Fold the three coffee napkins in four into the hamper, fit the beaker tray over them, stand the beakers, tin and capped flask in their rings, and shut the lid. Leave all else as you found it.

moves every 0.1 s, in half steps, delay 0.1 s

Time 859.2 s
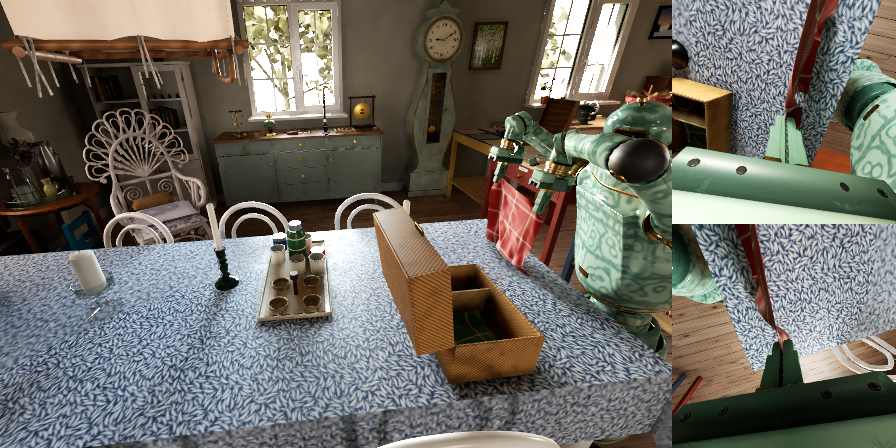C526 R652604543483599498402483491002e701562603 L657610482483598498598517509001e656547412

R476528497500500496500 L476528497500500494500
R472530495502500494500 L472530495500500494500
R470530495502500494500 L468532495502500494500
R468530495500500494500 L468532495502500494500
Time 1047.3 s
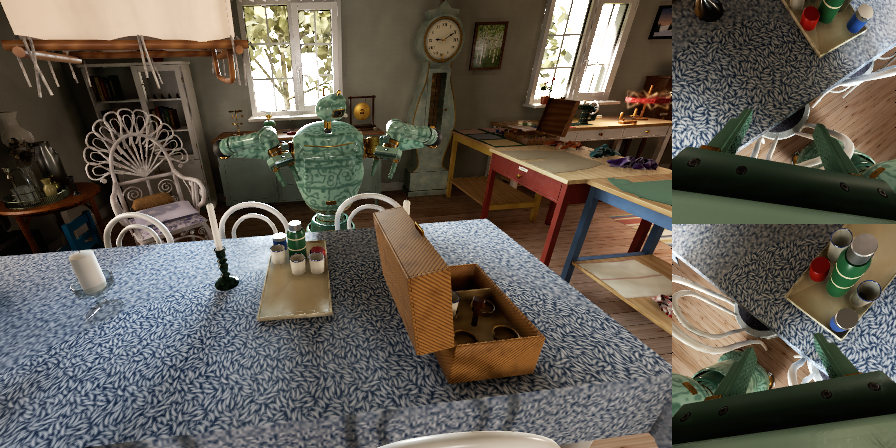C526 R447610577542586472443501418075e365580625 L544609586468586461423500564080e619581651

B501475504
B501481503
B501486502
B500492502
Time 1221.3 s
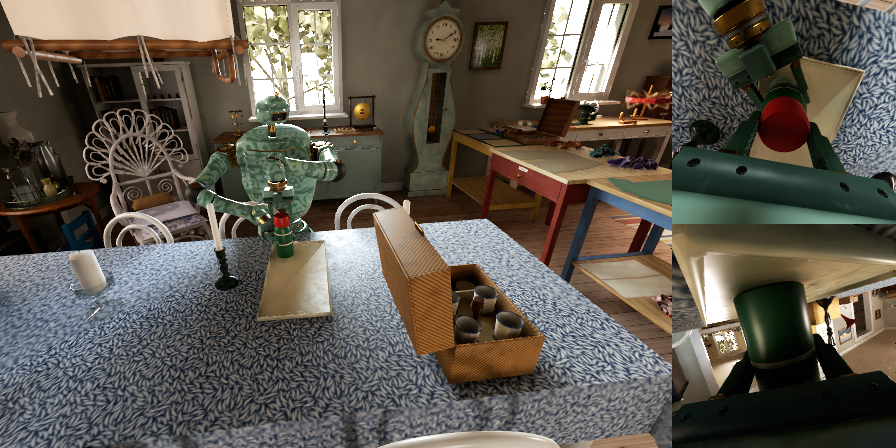C526 R446652523563523426576500565069e344616576 L443631528501600499600499504059e497595573

L500500502
L500500502500510498500
L500500502500512498500
hold
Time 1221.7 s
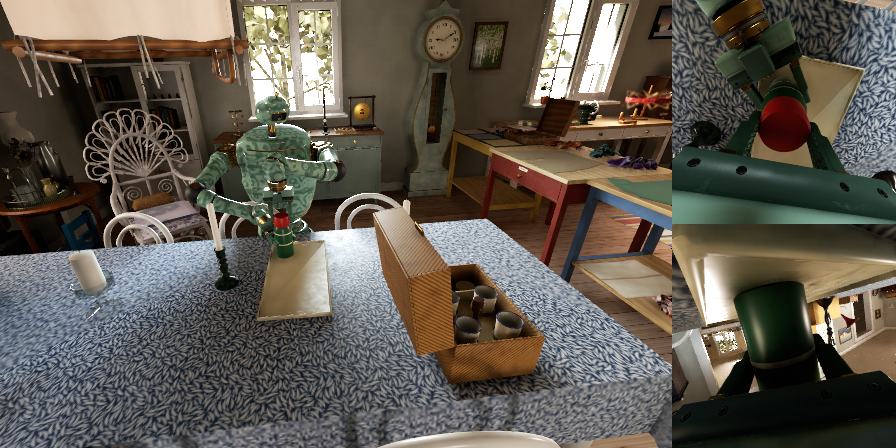C526 R446652523563523426576500565069e344616576 L443631528501600499600499503059e497595573

R500496502500500500500 L500498502500500500500
hold
hold
hold
hold
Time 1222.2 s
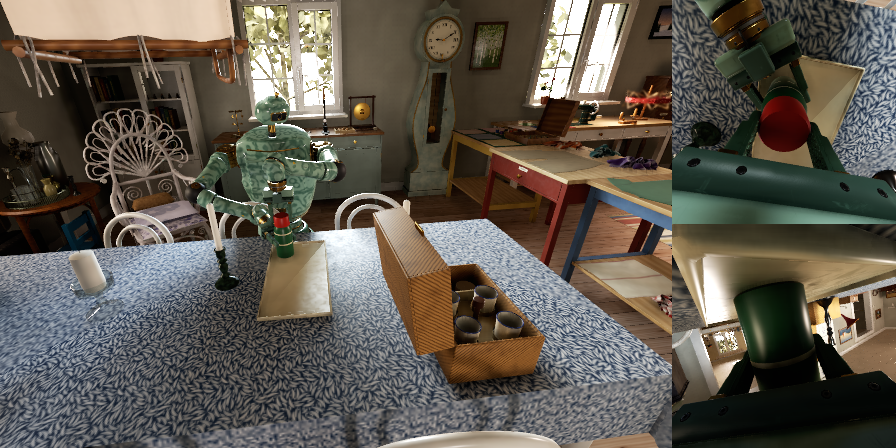C526 R446652523563523426576500565069e344616576 L443631528501600499600499502058e497595573

R500498500500500500540
hold
hold
hold
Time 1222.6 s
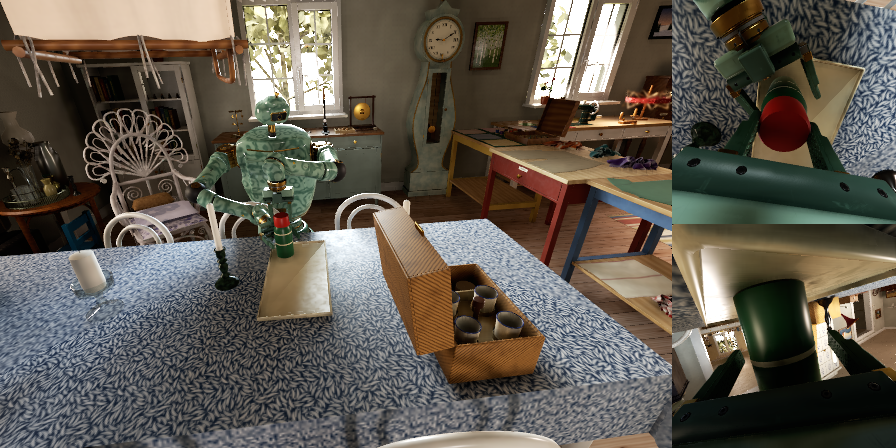C526 R446652523563523426576500565109e344616576 L443631528501600499600499502058e497595573

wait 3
R491492512 L500488502500488500500
R479486525 L500478502500476502500
R475482529 L498470502500470502500
R477482529 L498470502500470502500
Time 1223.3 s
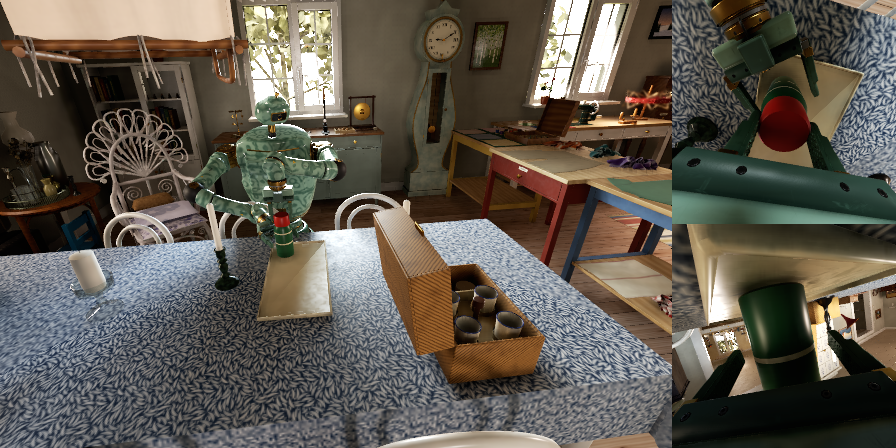C526 R443651526563523426576500565109e340615577 L443629528500600499599500514058e497592573

R479484527 L500468502500472500500
R479484525 L500468502502472500500
R483484519 L498472502500470502500
R489482513500502502500 L498478502498468500500
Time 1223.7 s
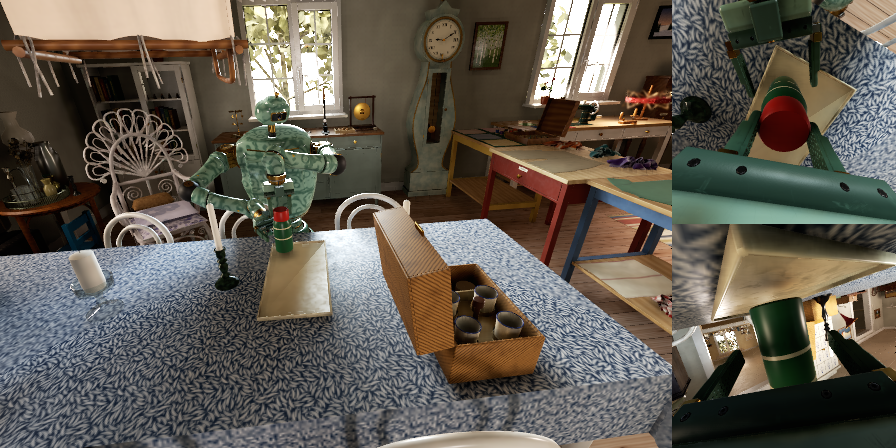C526 R439648531563523426576500565109e335614578 L443624528500600500595500532058e496587573

R492482508502504502500 L502480502500468500500
R492484506502504502500 L500478502500470500500
R492484506502502502500 L500478502500468500500
R492484506502502502500 L498478504500468500500
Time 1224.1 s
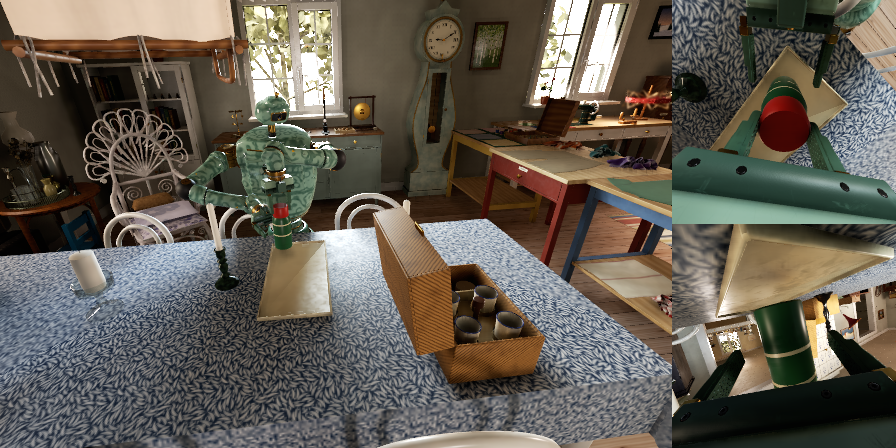C526 R437644533561525425578500563109e333611578 L443620528500600500583500556058e496581574

R492484506502504502500 L500478502500468500500
R492482506502504502500 L500480502500470502500
R492482506 L500478502500470502500
R492484506502502502500 L500478502500468500500
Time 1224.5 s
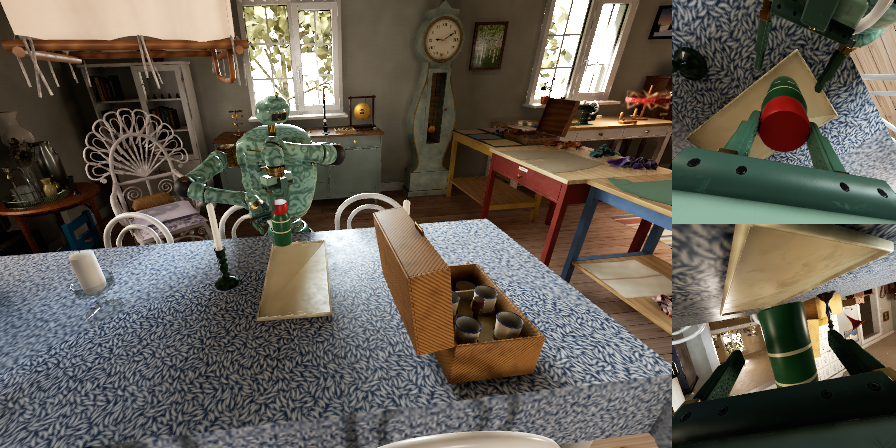C526 R435641534559527424579500561109e333609578 L443617528500600500569500572058e496578574

R490484506502504502500 L498478502500468500500
R490482506502504502500 L500480502500468500500
R492482506502504502500 L500478502500470500500
R492484506 L500478504500470500500
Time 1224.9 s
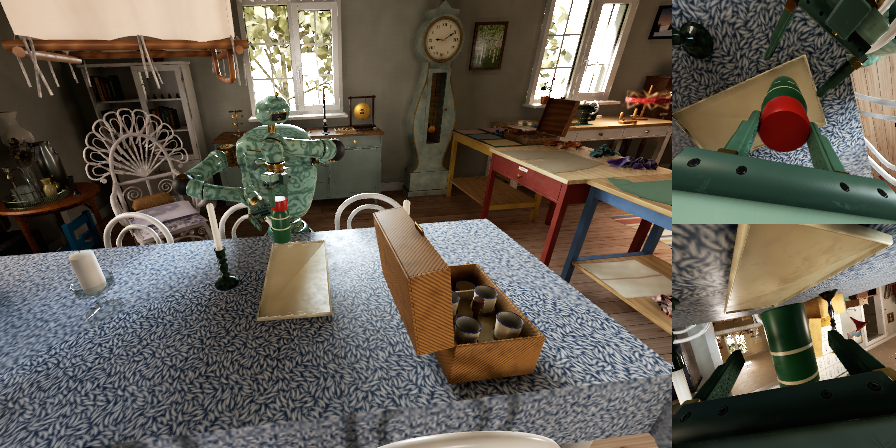C526 R433638535557529423580500560109e331607578 L443614528500600500550500587058e496574575

R492484506502502502500 L500478504498468500500
R490482506502504502500 L500480502500468500500
R482482505504504502500 L502480502500468500500
R474484503504504502500 L506482502500466500500
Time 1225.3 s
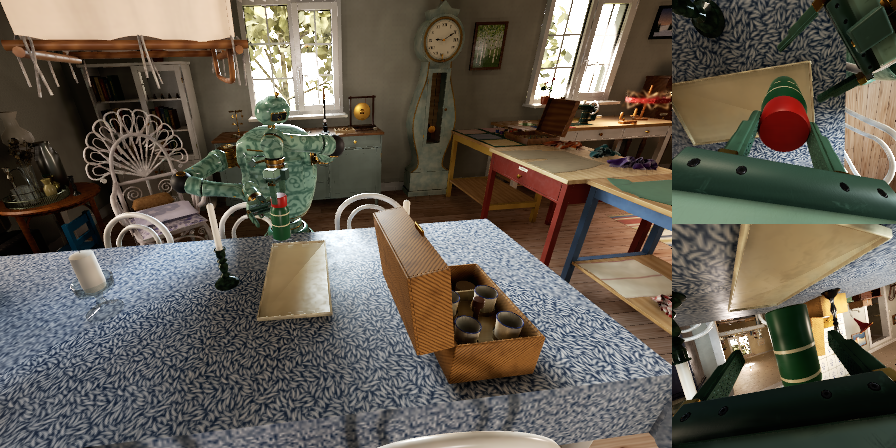C526 R431634536555531422582500558109e330604578 L443610528500600500528500596058e495569577

R470482501504506504500 L508482504498466500500
R472482503504506504500e484472505 L508482504500466500500
R470482503504506504500 L506482504500466500500
R470484503506506504500 L506484502500466500500
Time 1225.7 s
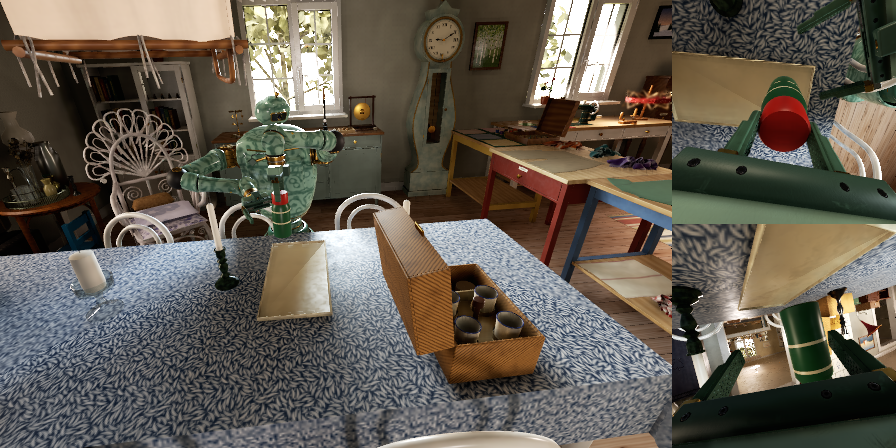C526 R425631536551535421584500554109e325598580 L445607528500600500499500600058e495565578

R470482501506506504500 L506482502500466500500
R472482501504506504500 L506482504500464502500
R470484501504506502500 L506482504498466500500
R470482503504506502500 L508482504500466500500
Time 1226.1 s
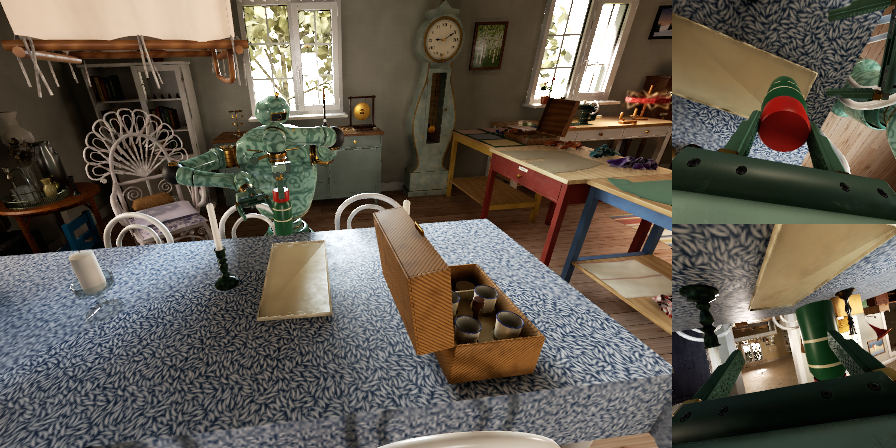C526 R418627536546539421586500550109e321593582 L446605528500600500473500596058e496561580

R468482503504506504500 L508482504500466500500
R470482501504506504500 L508484502500466500500
R470484501506506504500 L506484504500466500500
R470484503506506504500 L506482504500466500500
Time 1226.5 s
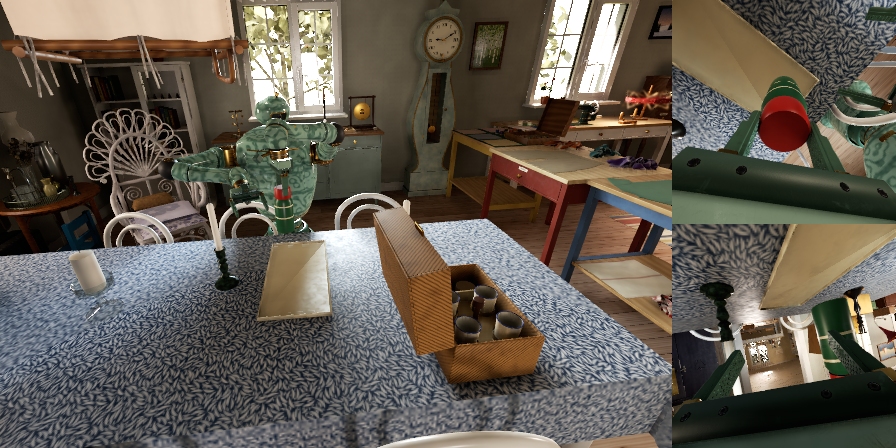C526 R412624537542543420588500547109e317589585 L448602528500600500449500586058e496558582

R470482503504506504500 L506482504500466500500
R470482503504506504500 L508482502498466500500
R468486505506506502500 L508486502498466500500
R466490508506506502500 L508490504500464500500
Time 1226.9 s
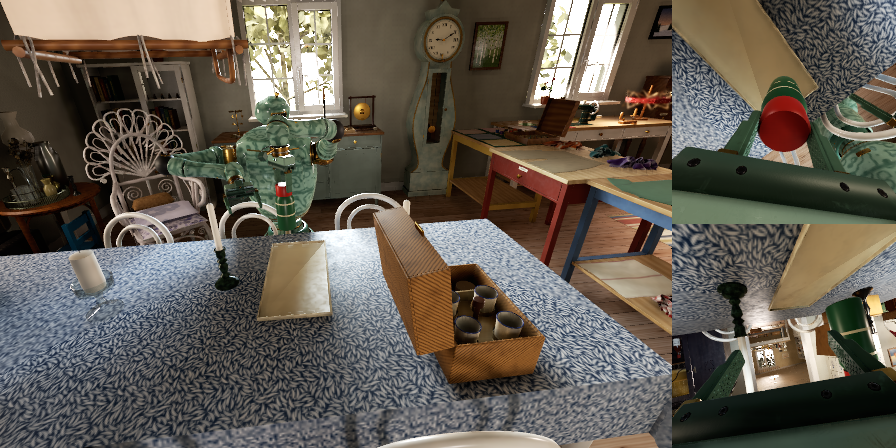C526 R406621537538546420590500543109e314586587 L449600528500600500431500573058e496556583

R464492508506506504500 L508492504500464500500e506502500
R466490508506506504500 L508492502500466500500e506504500
R466492508506506504500 L508492502500466502500e504496504
R464492508506508502500 L508490502500466502500e502492504
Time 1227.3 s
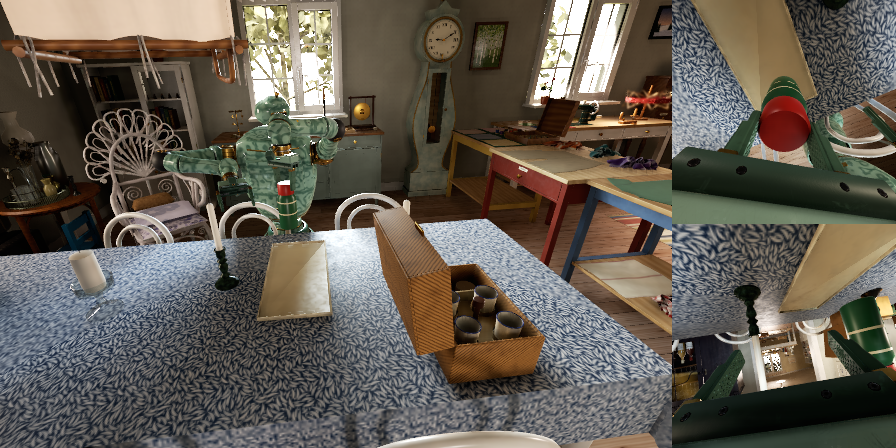C526 R398619539533551421592500539109e308583593 L451599528500600500413500549058e497555584

R464490510508508502500 L508490504500466500500e506500502
R466490510506506504500 L508490504500466500500e504498502
R466492510506506504500 L508494502500466500500
R466492508506506504500 L508492502500466500500
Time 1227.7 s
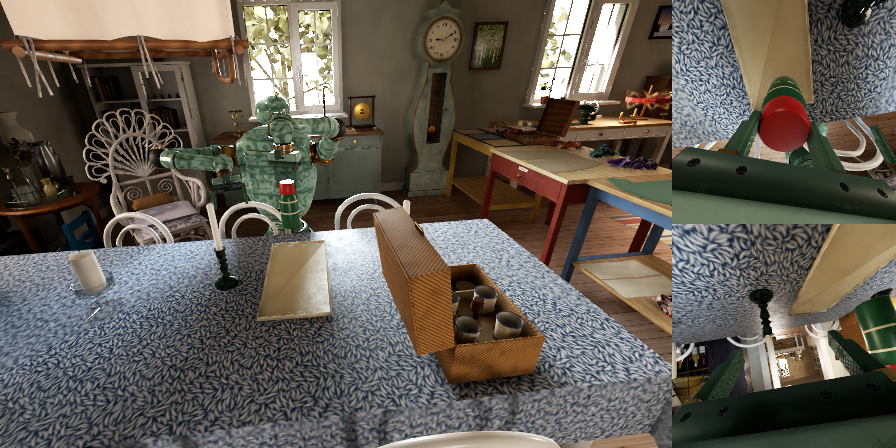C526 R391618540529555422594500535109e304581596 L453598528500600500404500528058e498555584

R464490508506506502500 L508490504500466500500e506502502
R464490510506506502500 L508490504498466500500e508500502
R466490510506506504500 L508492502500466500500
R466492510506506504500 L508490504500466500500
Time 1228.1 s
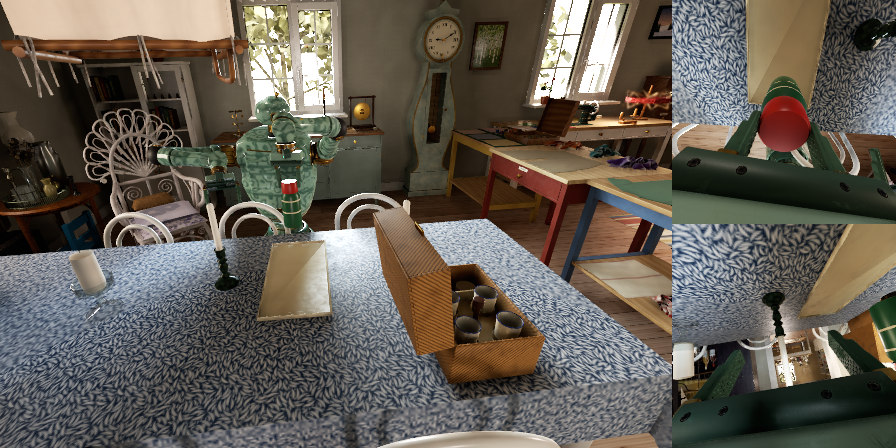C526 R384616542525559424595499531109e300579602 L454597528500600500400500502058e499554585

R464492508508506502500 L508490504500466500500e506502502
R466492508506506502500 L508492502498468500500e508502502
R480494505504504502500 L506494502500480500500
hold
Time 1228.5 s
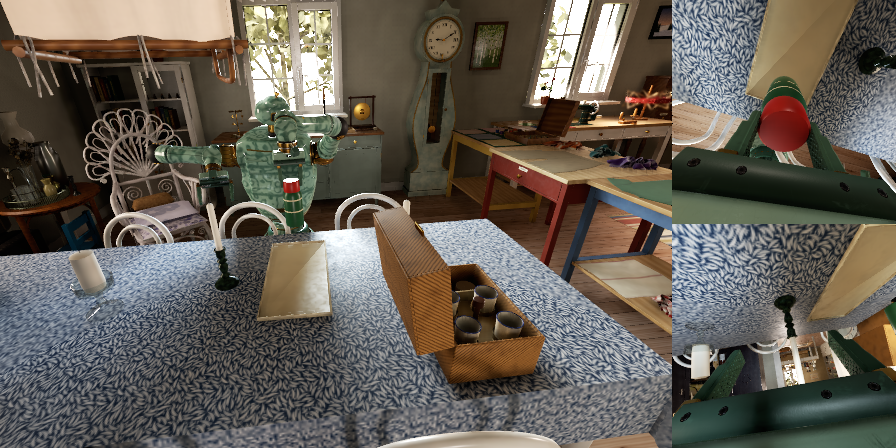C526 R376614543520564426596500526109e296579607 L456597528500600500403500475058e500553586

hold
hold
hold
hold
B500501500
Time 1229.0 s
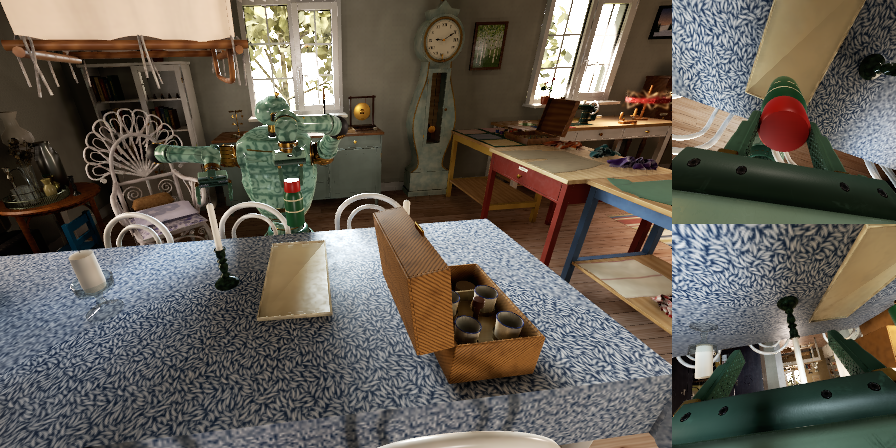C526 R376614543520564426597500526109e296578607 L457596528500600500403500474058e500553586

B499501500
B499502500
B499502500
B499502500
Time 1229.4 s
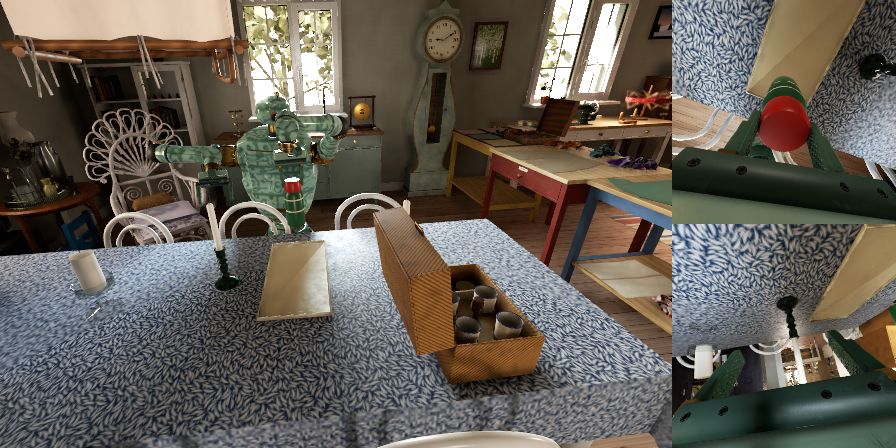C526 R376614544520564426597500526109e297578608 L457596529500600500403500474058e500553586

B498502501
B498503501
B498504500
B498504500
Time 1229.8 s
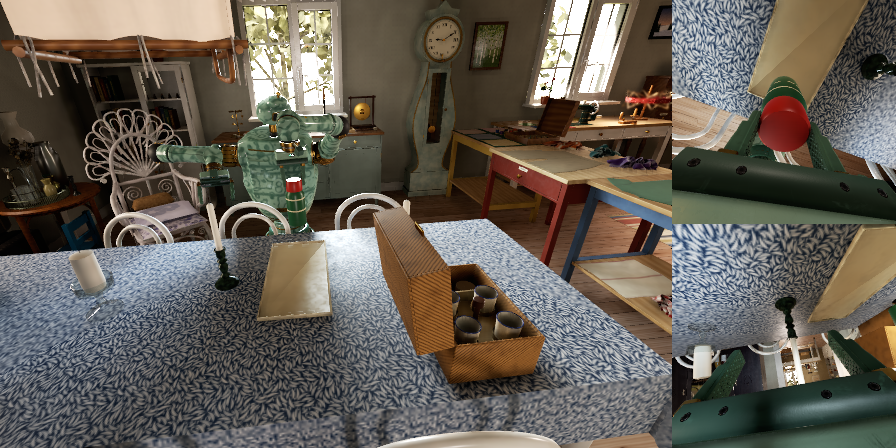C526 R378614544520564426597500526109e298578608 L459596530500600500403500474058e502553587

B498503500
B497504500
B497504501
B497504501
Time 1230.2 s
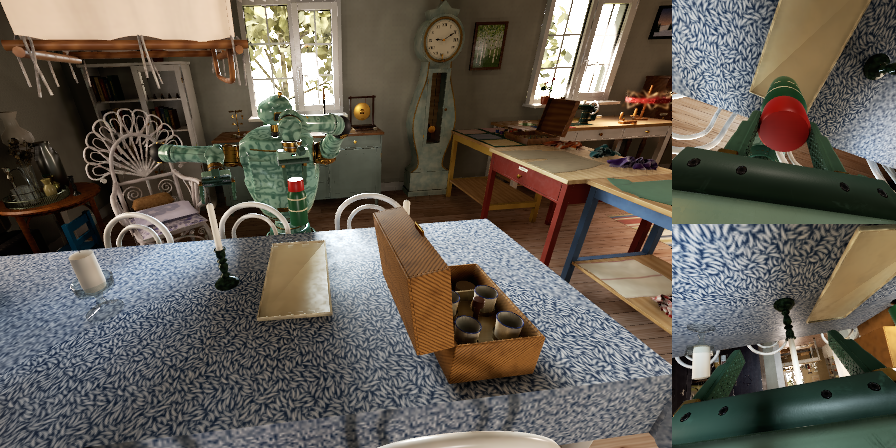C526 R379614545520564426597500526109e299578609 L460596530500600500403500474058e503553588

B498505501
B498505500
B497504500
B497505500
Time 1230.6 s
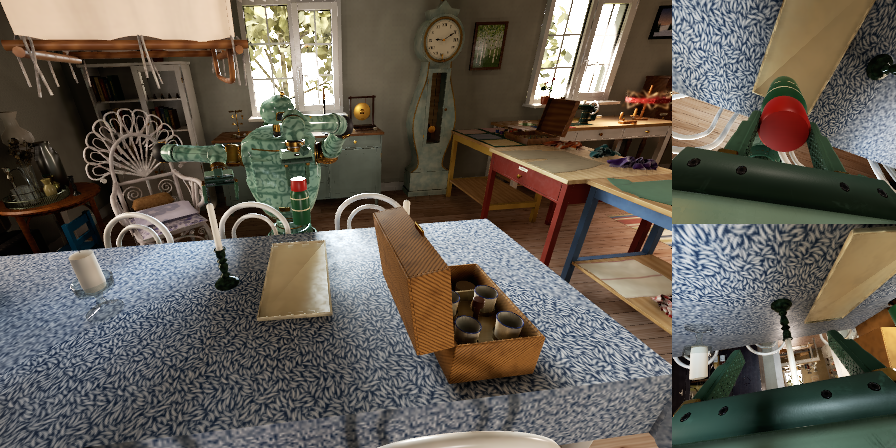C526 R382614546520564426596500526109e302578610 L463596531500600500403500474058e505553589

B497505500
B497505501
B497504501
B497504500
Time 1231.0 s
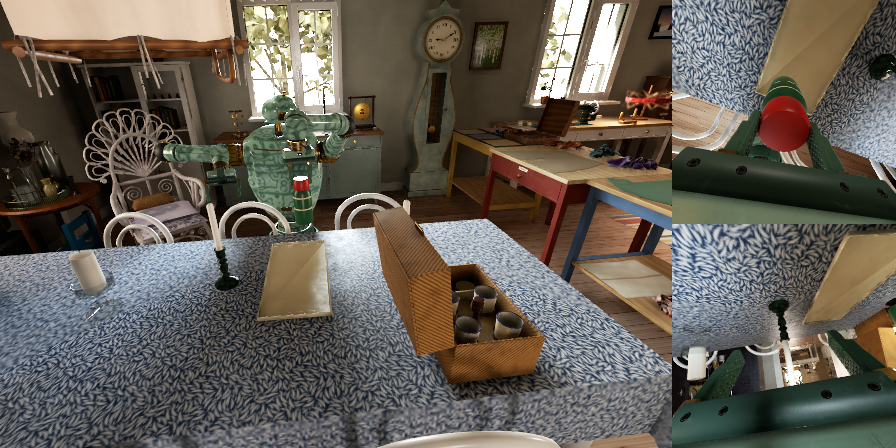C526 R384614548520564426596500527109e304578611 L465596533500600500403500474058e507553590

B497504500
B498504501
B498504501
B498504500
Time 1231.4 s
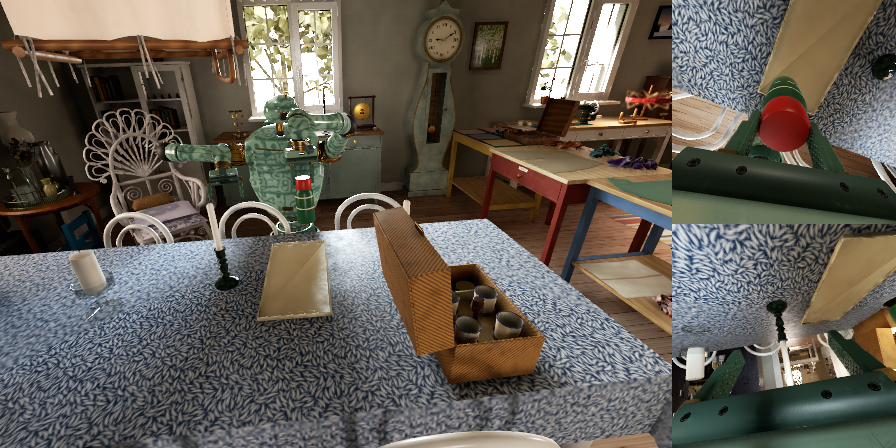C526 R386614549520564426596500527109e306578612 L467596534500600500404500474058e510553592

B498504500
B498503500
B498503500
B498503501
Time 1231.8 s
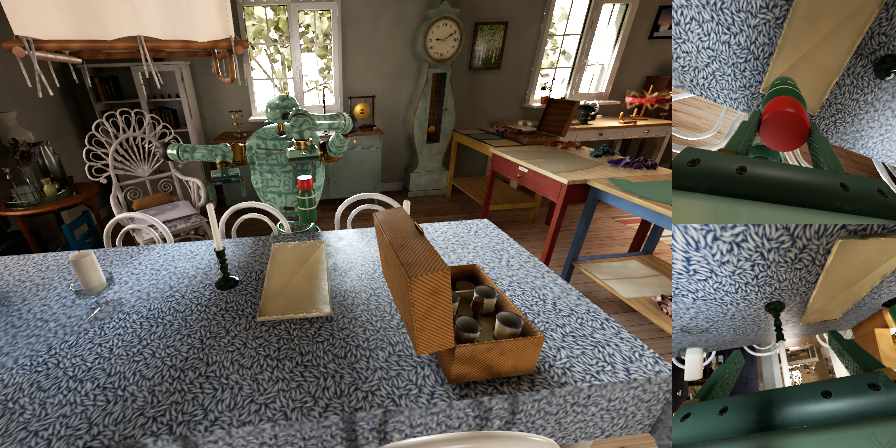C526 R387614549520564426596500527109e307578613 L468596535500600500404500474058e511553592

hold
B499502500
hold
hold
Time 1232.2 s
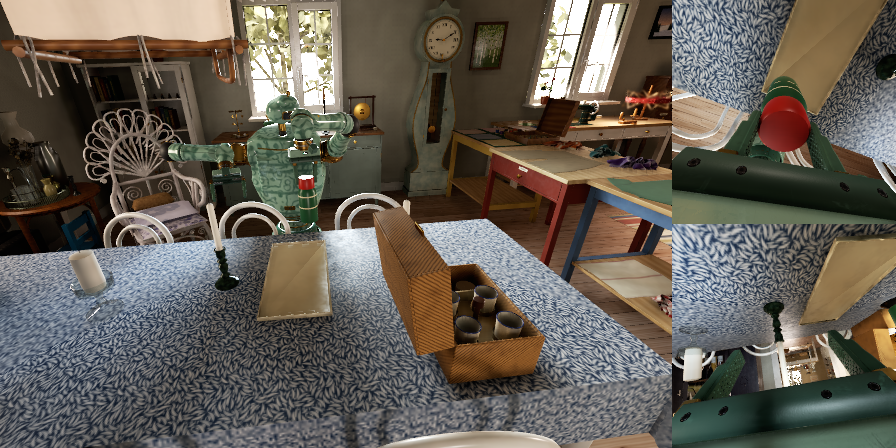C526 R388614550521564426596500527109e308578613 L469596536500600500404500474058e512553593

B499501500
hold
hold
hold
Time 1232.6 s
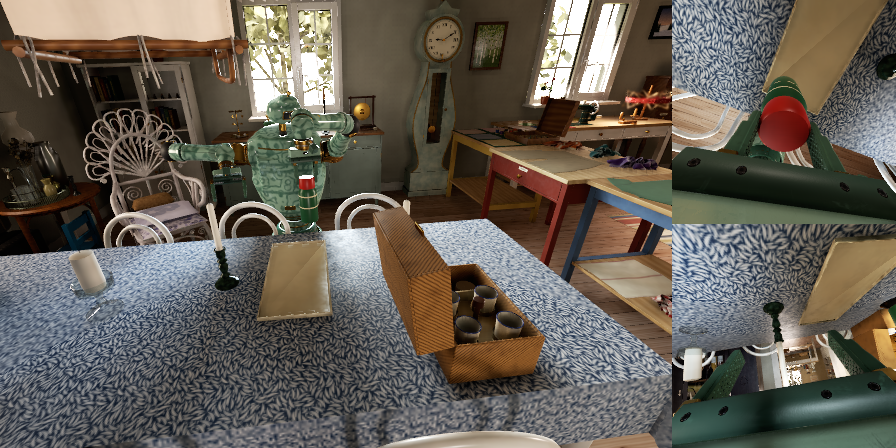C526 R389614550521564426596500527109e309578614 L470596536500600500404500474058e512553593

hold
B499501501
B499502501
B499502500
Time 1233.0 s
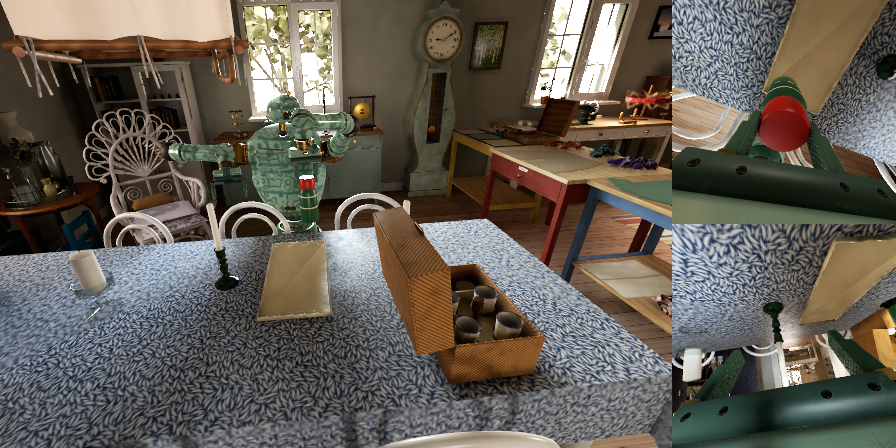C526 R389614551521564426596500527109e309578614 L470596536500600500404500474058e513553594

B499503500
B498503500
B498503500
B498503500
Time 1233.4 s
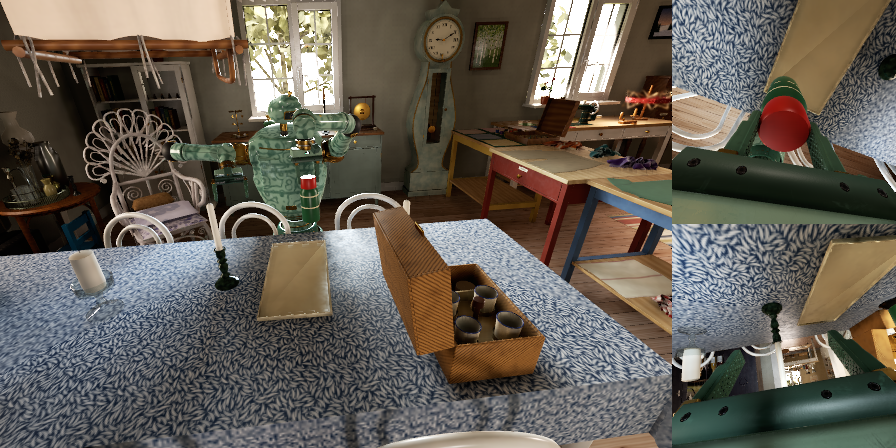C526 R390614551521564426596500527109e310578614 L471596537500600500404500474058e514553594

B498503500
B498504501
B498504501
B497504500
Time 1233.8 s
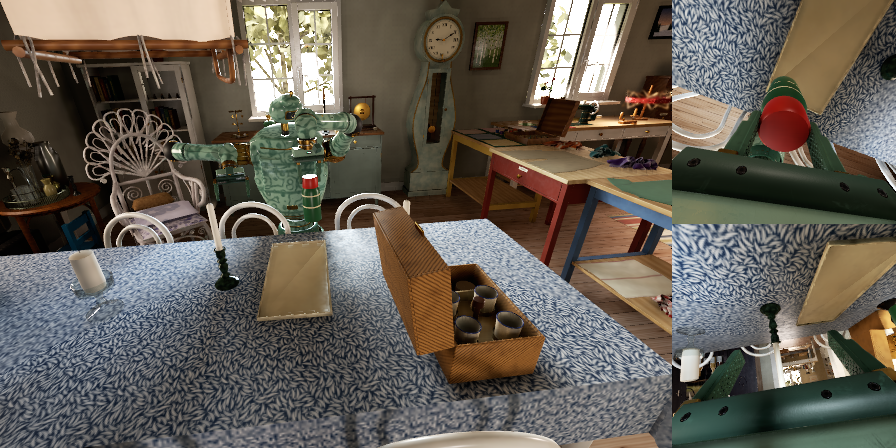C526 R392614552521564426596500527109e312578615 L473596538500600500404500473058e515553595

B497505500
B497505501
B497504501
L500496502 B497504500
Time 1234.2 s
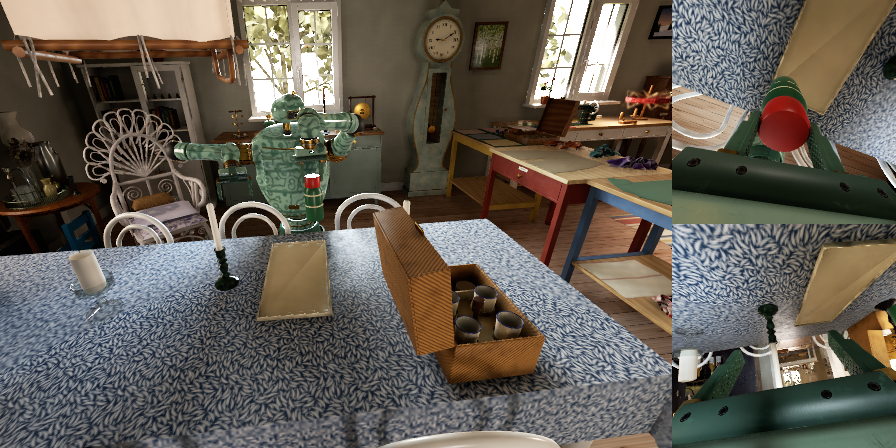C526 R394614553521564426596500527109e314578616 L475596539500600500404500473058e517553597

B497505500
B497505501
B498505501
B498505500
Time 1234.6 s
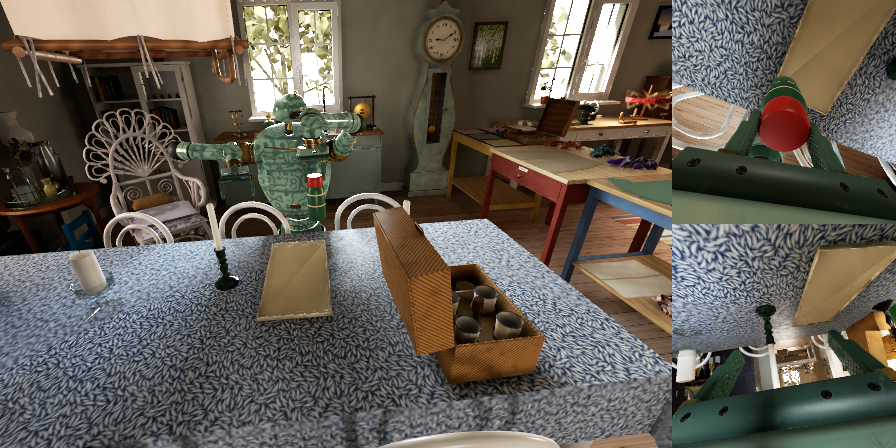C526 R396614554521564426596500527109e316578617 L477596540500600500404500473058e519553598

B497504500
B497504500
B497504501
R500498502 B498504501
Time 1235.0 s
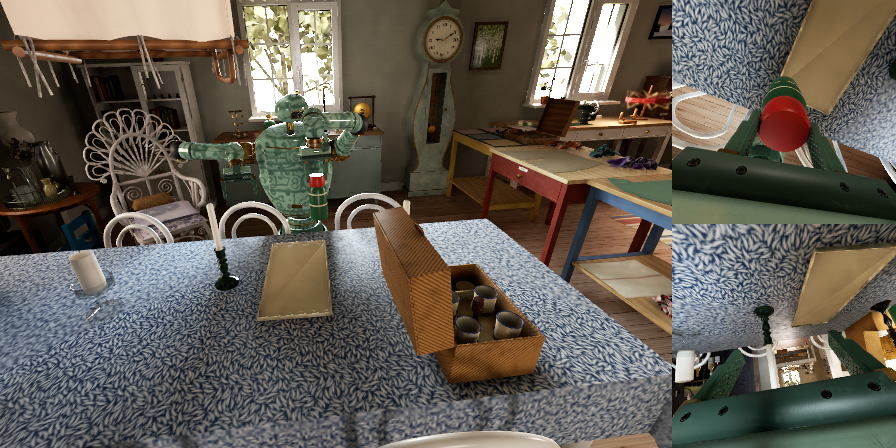C526 R398614556521564426596500527109e318578618 L479596542500600500404500473058e521553599

B498504500
B498504500
B498503500
B498503500
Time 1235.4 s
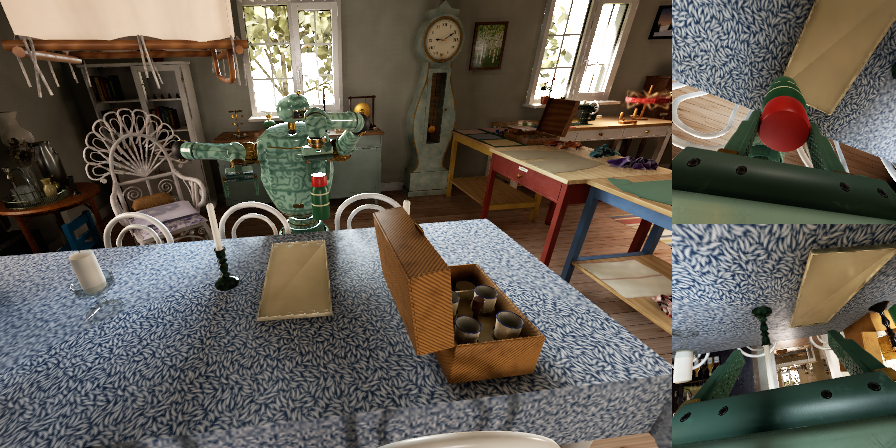C526 R400614556521564426596500527109e319578619 L481596543500600500404500473058e523553600

hold
B499502501
hold
B499502500
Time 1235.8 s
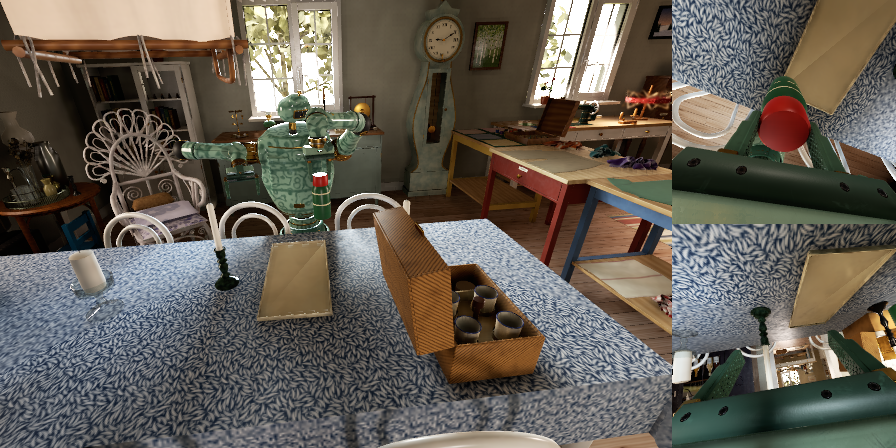C526 R401614557521564426596500528109e320578620 L482597543500600500404500473058e524553601

hold
hold
hold
hold
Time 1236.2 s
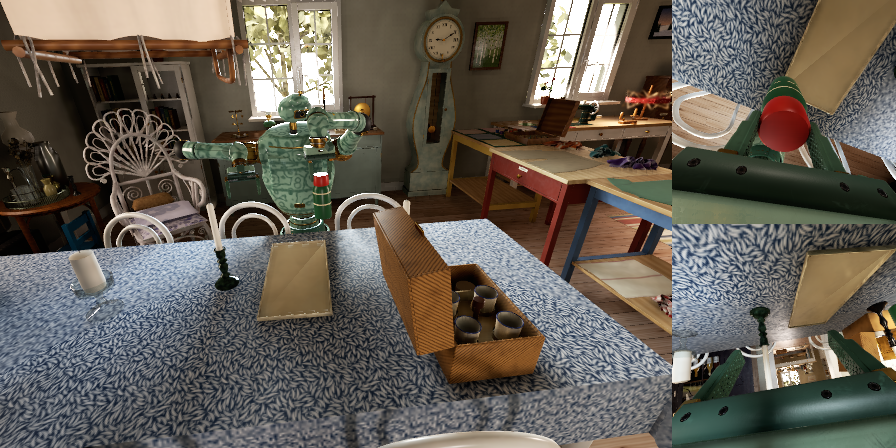C526 R401614557521564426596500528109e321578620 L483596543500600500404500473058e525553601

B499501500
hold
B499501500
B499502500
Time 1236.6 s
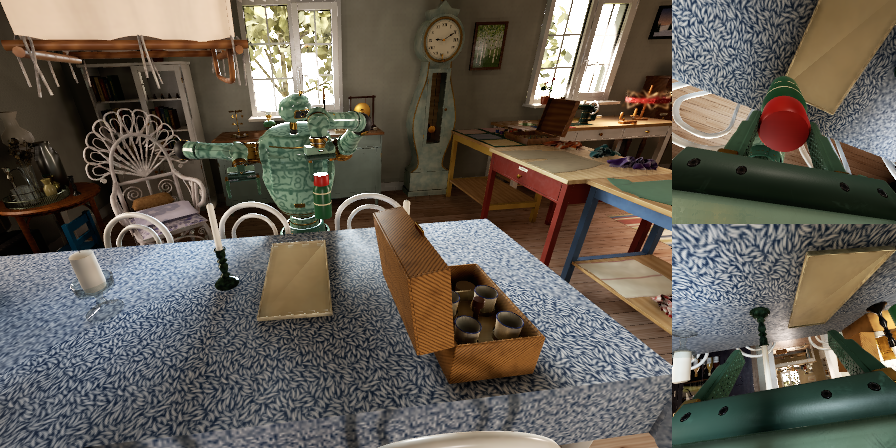C526 R402614557521564426596500528109e321578620 L483596544500600500404500473058e525553601

hold
B499502500
B498503501
B498503501
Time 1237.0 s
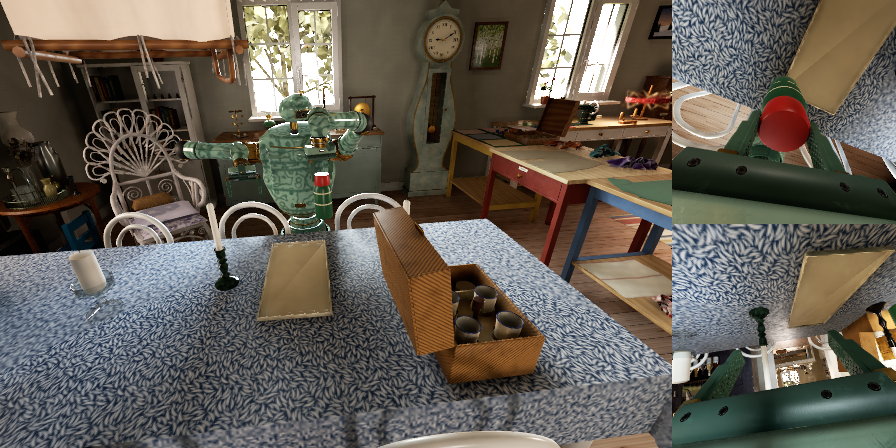C526 R403614558521564426596500528109e322578621 L484597544500600500404500473058e526553602

B498503500
B498504500
B498504500
B497504501
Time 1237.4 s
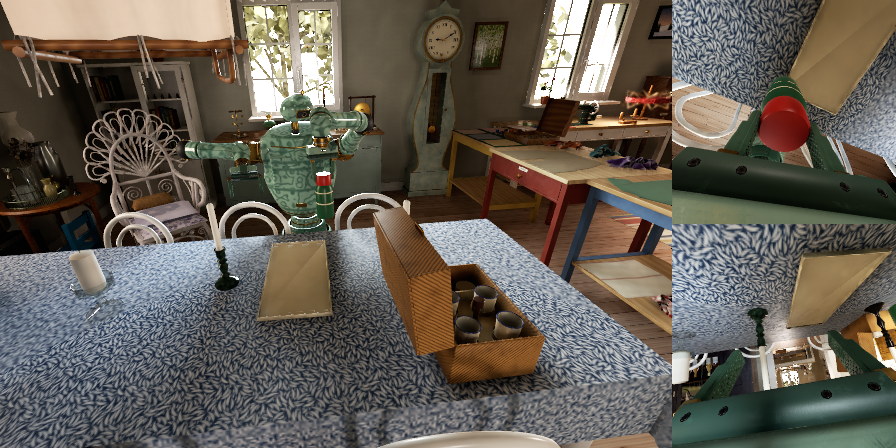C526 R404614559521564426596500528109e324578621 L485596545500600500404500473058e527553603

B497504501
B497504500
B497505500
B497505501
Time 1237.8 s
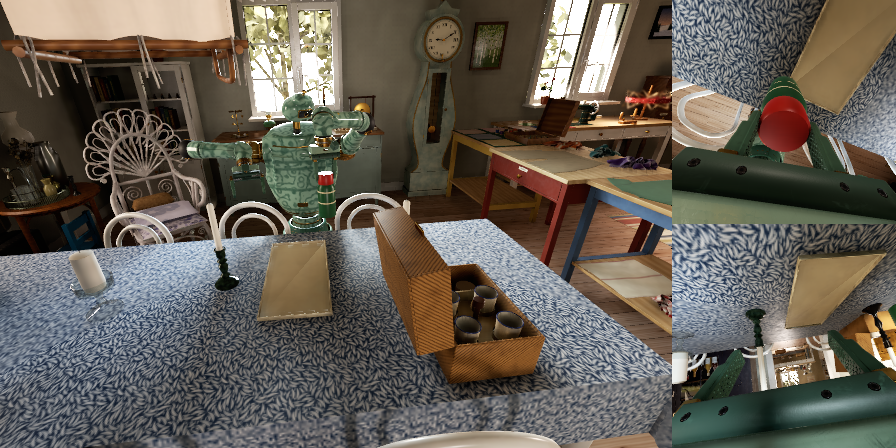C526 R406614560521564426596500528109e325578622 L487596546500600500404500473058e529553604

B498505501
B498505500
B497504500
B497504501
